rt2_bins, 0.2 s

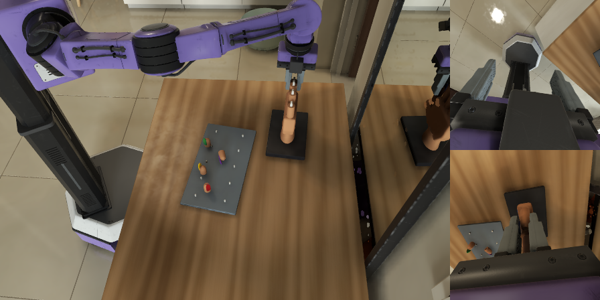R 611 -442 990, 0 0 -100, 83 -55 -1, 18. L 424 26 1209, 0 0 -100, 0 -100 0, 94. Base. Camera 179 -1066 1716, 19 56 -81, 91 -40 -6

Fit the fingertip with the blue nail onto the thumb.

0 128 128 128 128 128 128 174 128 128 128 128 128 128 0 128 128 128
